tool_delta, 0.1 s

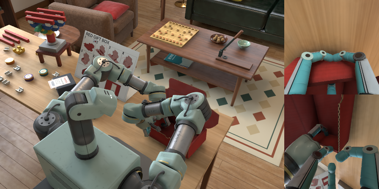R 46 979 882, 36 79 49, -85 50 -18, 11, tips 0 -3 148, 16 10 108, -16 10 109. L 94 1051 942, 11 99 10, 17 -12 98, 6, tips 0 10 129, 6 0 129, -14 -9 134. Base. Camera 1806, 0 67 74, 100 0 0

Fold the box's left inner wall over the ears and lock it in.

R508507516498502500501t500507498i500500500m500500500 L498499502500500500494t500488492i483507485m523514478 B500500500
